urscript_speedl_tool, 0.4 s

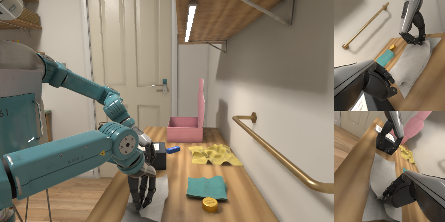R -71 345 484, -6 99 -9, 55 10 83, 0, tips 15 38 125, 22 51 126, 4 50 126. L -89 324 677, 4 100 -1, -95 4 32, 11, tips 15 -34 124, 21 -60 125, 4 -60 125. Base. Camera 378, 0 19 98, 100 0 0

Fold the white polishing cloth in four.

speedl(in_tool([-0.007, 0.005, -0.039, 0.40, 0.00, 0.00]), a=5) # right
rq_move(255) # right
set_thumb([0.000, 0.000, 0.000]) # right
set_index([0.000, 0.000, 0.000]) # right
set_middle([0.000, 0.000, 0.000]) # right
speedl(in_tool([0.000, 0.000, 0.000, 0.00, 0.00, 0.00]), a=5) # left
rq_move(224) # left
set_thumb([0.000, 0.000, 0.000]) # left
set_index([0.000, 0.000, 0.000]) # left
set_middle([0.000, 0.000, 0.000]) # left
set_base([0.000, 0.000, 0.000])
